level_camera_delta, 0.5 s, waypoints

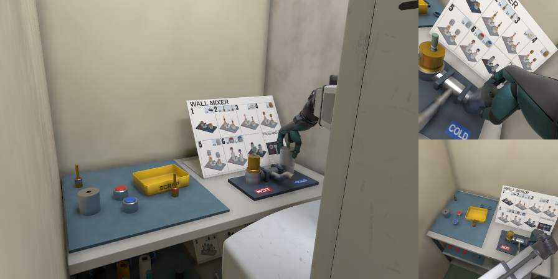R 290 333 996, 1 100 1, -50 0 86, 46, tips 13 18 122, 25 78 123, 8 80 123, -8 28 64, -17 31 56. Base. Camera 433, 1 28 96, 100 -2 0

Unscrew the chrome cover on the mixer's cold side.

R500499501500458502502t500499500i500501500m500501500r500500500l500500501 B500500500
